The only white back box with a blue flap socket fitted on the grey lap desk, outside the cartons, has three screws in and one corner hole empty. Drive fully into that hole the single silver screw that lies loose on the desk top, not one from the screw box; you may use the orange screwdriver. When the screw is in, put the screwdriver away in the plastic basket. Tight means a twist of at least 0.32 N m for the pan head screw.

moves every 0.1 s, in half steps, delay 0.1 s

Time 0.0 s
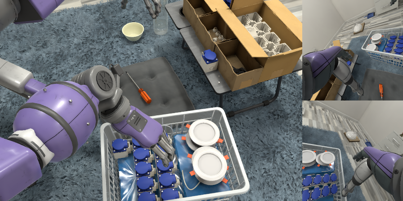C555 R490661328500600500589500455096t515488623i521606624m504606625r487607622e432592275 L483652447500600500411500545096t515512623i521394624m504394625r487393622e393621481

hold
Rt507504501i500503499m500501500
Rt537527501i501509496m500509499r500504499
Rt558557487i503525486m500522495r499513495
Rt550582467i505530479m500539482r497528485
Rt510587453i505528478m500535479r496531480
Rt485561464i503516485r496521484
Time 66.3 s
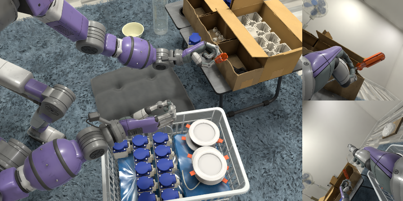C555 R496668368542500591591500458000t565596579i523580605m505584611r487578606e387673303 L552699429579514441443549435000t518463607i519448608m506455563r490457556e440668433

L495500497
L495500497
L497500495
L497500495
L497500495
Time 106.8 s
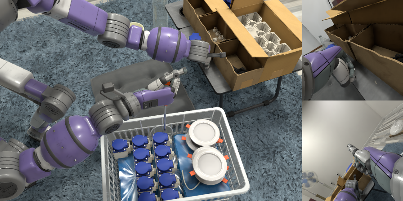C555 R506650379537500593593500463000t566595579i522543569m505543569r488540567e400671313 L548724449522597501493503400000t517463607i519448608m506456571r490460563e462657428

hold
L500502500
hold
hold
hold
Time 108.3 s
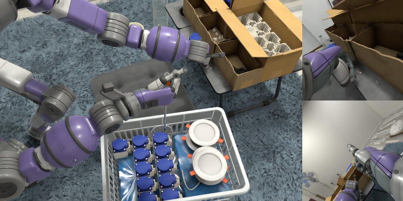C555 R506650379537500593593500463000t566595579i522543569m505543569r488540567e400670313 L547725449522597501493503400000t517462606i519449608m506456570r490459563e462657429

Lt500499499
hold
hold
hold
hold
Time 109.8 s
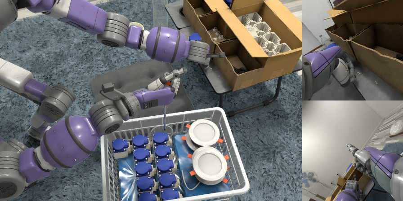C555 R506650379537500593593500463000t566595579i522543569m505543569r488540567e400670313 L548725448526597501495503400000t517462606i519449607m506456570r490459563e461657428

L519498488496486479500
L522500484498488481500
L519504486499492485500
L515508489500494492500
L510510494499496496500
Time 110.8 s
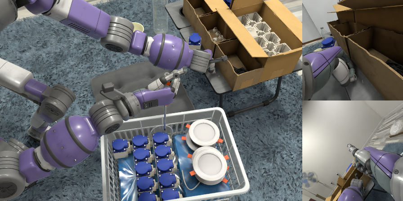C555 R506650379537500593593500463000t566595579i522543569m505543569r488540567e400670313 L554727445540592503506500400000t517462606i519449607m506456570r490459563e466656421

hold
L498502502
L497504503
L496504501
L497500497
L497500493
L495500493
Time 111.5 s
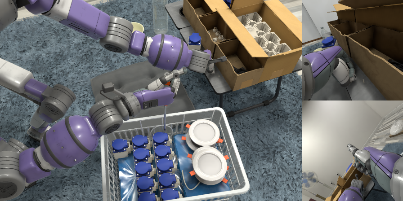C555 R506650379537500593593500463000t566595579i522543569m505543569r488540567e400670313 L553727445540591503506500400000t517461606i519450607m506456570r490459563e465656422

L495500495
L495500497
L495500497
L495500495
hold
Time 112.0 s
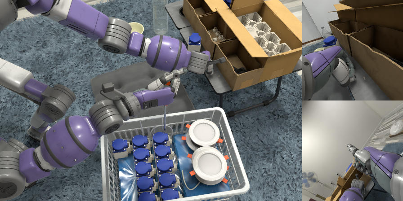C555 R506650379537500593593500463000t566595579i522543569m505543569r488540567e400670313 L551727443540592503506501400000t517462606i519450607m506456570r490459563e463658422

hold
hold
hold
hold
hold
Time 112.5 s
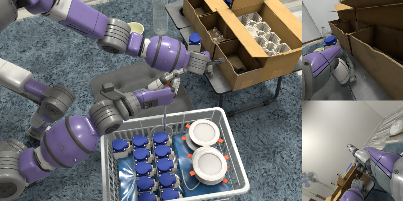C555 R506650379537500593593500463000t566595579i522543569m505543569r488540567e400670313 L551728443540592503506500400000t517462606i519450607m506456570r490459563e463658422

hold
hold
hold
hold
L496500499500510502500
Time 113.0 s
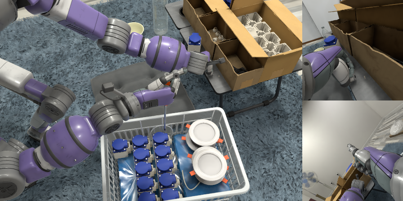C555 R506650379537500593593500463000t566595579i522543569m505543569r488540567e400670313 L551728443540592503506500400000t517462606i519450607m506456570r490459563e463658422

L495498497499520506500
L492500498499528506500
L492500500500532502500
L491500502500532500500
L493500503500532500500
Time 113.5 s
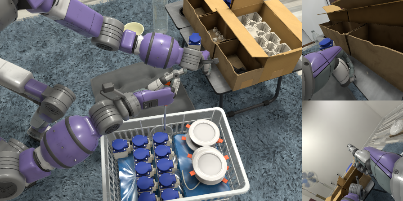C555 R506650379537500593593500463000t566595579i522543569m505543569r488540567e400670313 L549727442537593493481500402000t517462606i519450607m506456570r490459563e455661431

L491500502498530500500
L491500502498530500500
L493500503500524500500
L495500503500516500500
L498500502500508500500
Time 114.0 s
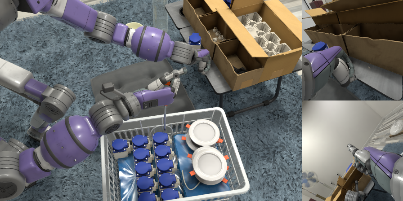C555 R506650379537500593593500463000t566595579i522543569m505543569r488540567e400670313 L547727443534593485459500409000t517462606i519450607m506456570r490459563e449662439

hold
L500500500
hold
hold
hold
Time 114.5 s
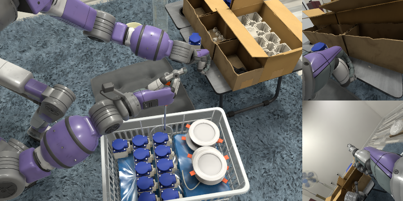C555 R506650379537500593593500463000t566595579i522543569m505543569r488540567e400670313 L547727443534593484458500409000t517462606i519450607m506456570r490459563e449662439

hold
hold
hold
L500500502e502496509
L499500504
L499500506
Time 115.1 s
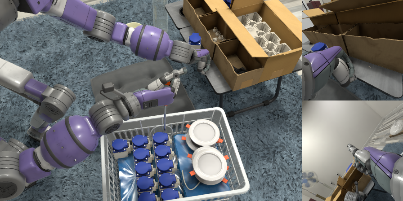C555 R506650379537500593593500463000t566595579i522543569m505543569r488540567e400671313 L547727443534593484458500409000t517462606i519450607m506456570r490459563e449661441

L498500508
L498500508
L498500508
L499500506
hold
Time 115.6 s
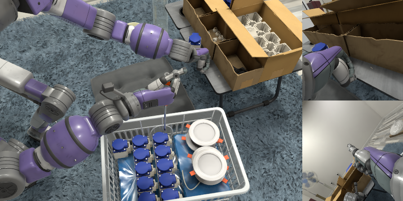C555 R506650379537500593593500463000t566595579i522543569m505543569r488540567e400671313 L547727445534593484458500409000t517462606i519450607m506456570r490459563e448661442

L500500502
hold
hold
hold
hold
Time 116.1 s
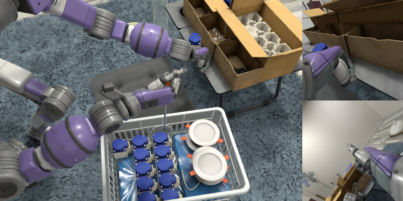C555 R506650379537500593593500463000t566595579i522543569m505543569r488540567e400671313 L547727445534593484458500409000t517462606i519450607m506456570r490459563e448661442

hold
hold
hold
L503496497
L505490495500496500500
L505482497500490500500
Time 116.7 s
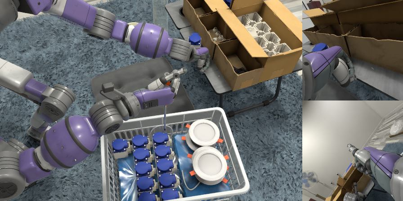C555 R506650379537500593593500463000t566595579i522543569m505543569r488540567e400671313 L547727445534593484458500409000t517462606i519450607m506456570r490459563e449661441

L500478500500484500500
hold
L500494500
hold
hold
L498500500500486500500i500500499
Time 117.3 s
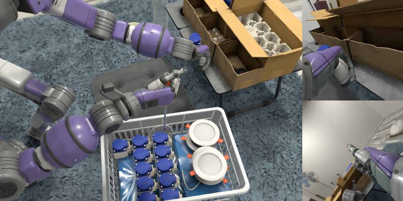C555 R506650379537500593593500463000t566595579i522543569m505543569r488540567e400671313 L547723445535593487466500406000t517462606i519450607m506456570r490459563e449661440

L496502499500472500500t500502500i499495500m500500502r500501501
L494504499500464500500t501506502i499491501r500501503
L493502503500464500500t501506501i499490501m500500502r500501503
L494502501500464500500t500504500m500500502
L496502501500464500500m500500502
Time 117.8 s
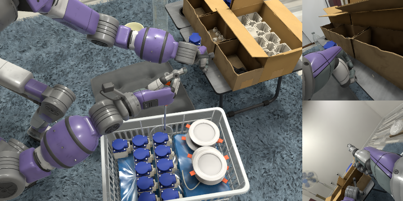C555 R506650379537500593593500463000t566595579i522543569m505543569r488540567e400671313 L546724445538593496491500400004t518467607i518440608m506456573r490460565e454662432

L495502503500464500500
L496502501502464500500
L496500501502466500500
L496500499500470500500
L496502501500476500500
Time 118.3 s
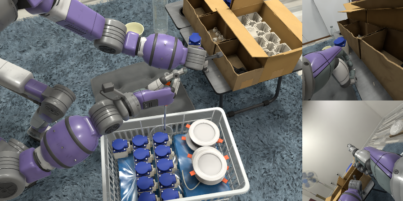C555 R506650379537500593593500463000t566595579i522543569m505543569r488540567e400671313 L545724446537593509523500403005t517467606i518438608m506456574r490460566e461659423

L498502500500484500500
L500500500500492500500
hold
hold
hold
L500504500500496500500
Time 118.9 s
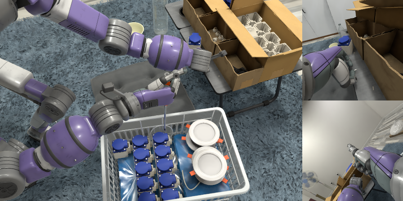C555 R506650379537500593593500463000t566595579i522543569m505543569r488540567e400671313 L545724446536593512533500405005t517467606i518438608m506456574r490460566e464658420

L498508500500494500500
L498510498500494498500
L500510500500494498500
L500510500
L500506500502498500500
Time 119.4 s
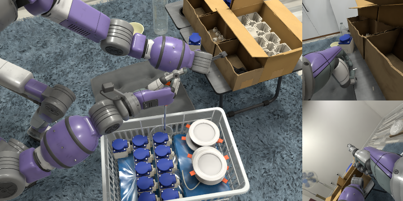C555 R506650379537500593593500463000t566595579i522543569m505543569r488540567e400671313 L544727446536592514537500407005t517467606i518438608m506456574r490460566e467656418

hold
L500500500500498500500
hold
hold
Lt500497501i500502500
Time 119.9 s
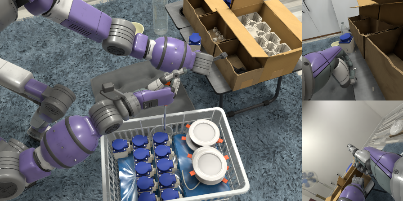C555 R506650379537500593593500463000t566595579i522543569m505543569r488540567e400671313 L544727446536592515539500408005t517467606i518438608m506456574r490460566e467655417

Lt500499500i500502499m500500499r500500499
Lt500499500i500502500m500500501r500500501
Li500501499m500500501r499500500
Li500501500m500500499r500500499
Lt500497500i500503500m500500499r500499500
Lt500500499i500501500m500500499r500500499
Lt500499500i500502500m500500501r500500501
hold
Lm500500499r500500499
Lt500501500m500500501r500500501
Lt500499499i500501499m500500499r500500499
Lt500499500i500501500m500500501r500500501
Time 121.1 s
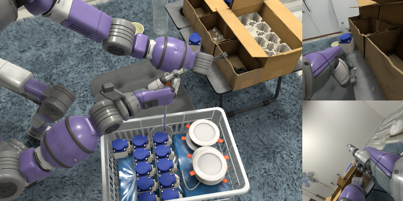C555 R506650379537500593593500463000t566595579i522543569m505543569r488540567e400671313 L544727446536592515539500408000t517464606i519443608m506457573r490460565e467655417

Lt500499500m500499500r500500499
Li500501500m500500499r500500499
Lt500499500i500499500m500500501r500500501
Lr500500501
Lt500496500i500505500
Li500505500
Lt500496500i501505500
Lt500500499i500501499
Lm500500498r500500498
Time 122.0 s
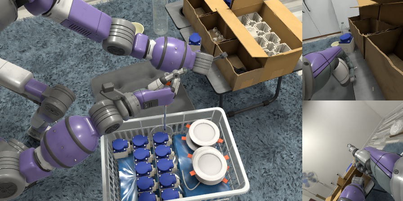C555 R506650379537500593593500463000t566595579i522543569m505543569r488540567e400671313 L544727446536592515539500408000t517462607i519446609m506457574r490460566e467655417

hold
Lt500498499i500502499m500500497r500500497
hold
Lm500500498r500499499
hold
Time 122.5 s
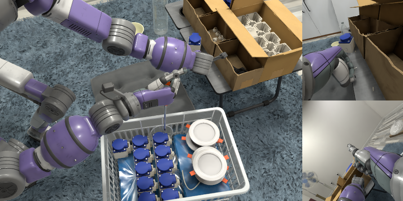C555 R506650379537500593593500463000t566595579i522543569m505543569r488540567e400671313 L544727446536592515539500408000t517462606i519446608m507457571r490459563e467655417

hold
L500500500504506501500
L502498500507514504500
L502498500511522506500
L502496502514526509500
L502496502516530510500
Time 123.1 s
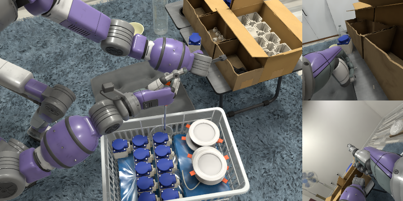C555 R506650379537500593593500463000t566595579i522543569m505543569r488540567e400671313 L545727447535592517528507404000t517462606i519446608m507457571r490459563e465657419

L503494503518530510500
L503494503518530510500
L504496501518528510500
L502496500518528510500
L502496500520530513500
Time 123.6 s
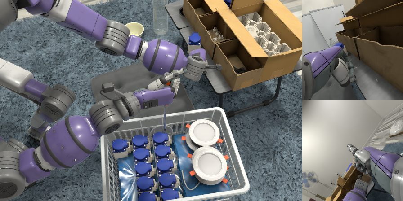C555 R506650379537500593593500463000t566595579i522543569m505543569r488540567e400671313 L545725447531592523500525403000t517462606i519446608m507457571r490459563e460660422

L502496502520530513500
L504496501520530511500
L502496500520530511500
L502496500522528513500
L502496502524528513500e493496521
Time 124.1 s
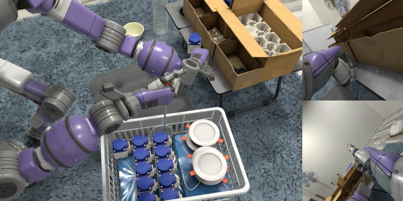C555 R506650379537500593593500463000t566595579i522543569m505543569r488540567e400671313 L546724448529590532471541413000t517462606i519446608m507457571r490459563e457662427

L504496501524530513500
L504498501522528513500
L502498500522528513500
L502496500524528511500
L502496500526528512500
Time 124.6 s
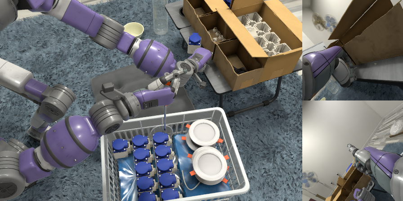C555 R506650379537500593593500463000t566595579i522543569m505543569r488540567e400670313 L547723449528585544445552435000t517462606i519446608m507457571r490459563e455661433

L502498498526526514500
L502498500526526512500
L502500500526526512500
L502500498526526512500
L502498500526524512500
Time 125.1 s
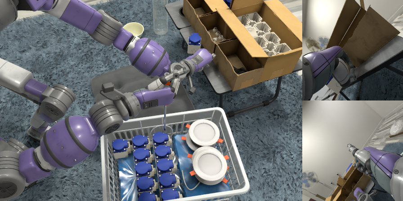C555 R506650379537500593593500463000t566595579i522543569m505543569r488540567e400670313 L547722449531576557426557464000t517462606i519446608m507457571r490459563e453660437

L500498500528524512500
L500500500528524512500
L500500500528524512500
L500500498528524510500
L500500498530524511500
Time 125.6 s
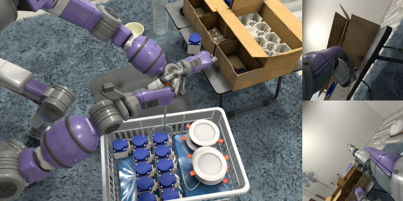C555 R506650379537500593593500463000t566595579i522543569m505543569r488540567e400670313 L548721449538563568416553497000t517462606i519446608m507457571r490459563e452659441

L500502500528522510500
L500502500528522510500
L500502500531522509500
L502500500531520509500
L502500500531520509500
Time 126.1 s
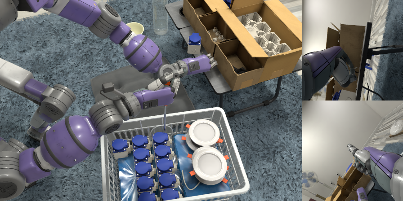C555 R506650379537500593593500463000t566595579i522543569m505543569r488540567e400670313 L548721449547547575414542528000t517462606i519446608m507457571r490459563e452658443

L500502498529520506500
L500504500529520506500
L500502500531518507500
L500502500532518505500
L500504500530518504500
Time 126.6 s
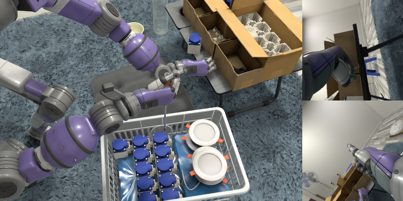C555 R506650379537500593593500463000t566595579i522543569m505543569r488540567e400670313 L549721449558528576419525553000t517462606i519446608m507457571r490459563e453657443

L500504500530518504500
L500502502530516504500
L500502502524512503500
L502502500518510502500
hold
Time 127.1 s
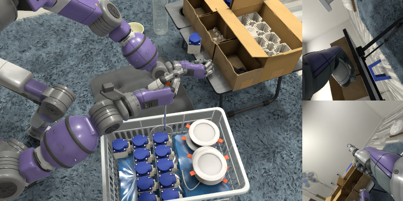C555 R506650379537500593593500463000t566595579i522543569m505543569r488540567e400670313 L549721449568512572427507568000t517462606i519446608m507457570r490459563e453657443

hold
hold
L498502500
L498504500
L500504500
L502504500
